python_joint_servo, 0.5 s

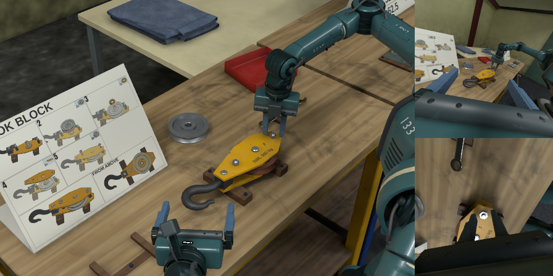R joints 96 43 -102 107 -89 81 143, 441 -171 92, 1 0 -100, -98 -17 -1, 32. L joints 15 48 18 95 -52 86 -54, 438 319 261, 28 -96 -7, -95 -29 7, 110. Torso joints 410. Base. Camera 140 946 996, 31 -71 -63, -91 -40 0
right.servo_j([1.672, 0.756, -1.777, 1.869, -1.546, 1.414, 2.501])
right.gripper.move(0.032)
left.servo_j([0.259, 0.830, 0.310, 1.661, -0.916, 1.501, -0.942])
left.gripper.move(0.110)
torso.move(0.410)
base.move(0.000, 0.000, 0.000)

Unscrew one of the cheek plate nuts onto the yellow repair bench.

right.servo_j([1.657, 0.753, -1.785, 1.869, -1.566, 1.402, 2.506])
